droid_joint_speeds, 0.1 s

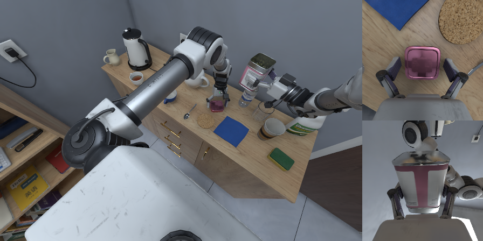R joints 123 -17 90 116 -84 -148, 628 86 308, 19 98 0, -98 19 0, 73. L joints 102 -2 62 18 -57 32, 616 174 11, -27 -24 -93, -66 75 0, 96. Torso joints 697. Camera 110 43 673, 39 31 -87, 63 -78 0

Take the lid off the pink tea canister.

[0.00, 0.00, 0.00, 0.00, 0.00, 0.00, 0.38, 0.12, -0.01, 0.06, -0.03, -0.07, -0.05, 0.00, 0.000]
